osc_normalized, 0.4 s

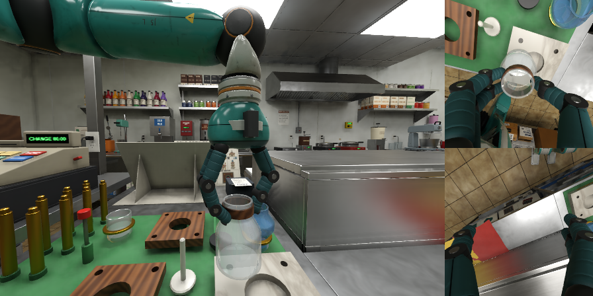R 377 -321 360, 0 0 -100, 0 100 0, 126, tips 0 -75 146, 12 74 147, -12 74 147. L 404 76 182, 0 -1 -100, 59 -81 0, 34, tips 0 26 145, 12 -27 146, -12 -25 146. Base. Head 19 4. Camera 195 30 282, 94 33 -7, 33 -95 0

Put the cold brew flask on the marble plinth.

[0.000, 0.000, 0.000, 0.000, 0.000, 0.000, -1.00, 0.000, 0.000, 0.000, 0.000, 0.000, 0.000, 0.000, 0.000, 0.000, 0.076, -0.242, -0.224, 0.006, -0.006, 0.044, 0.69, 0.000, 0.000, 0.000, 0.000, 0.000, 0.000, 0.000, 0.000, 0.000, 0.000, 0.000, 0.000, 0.000, 0.000]
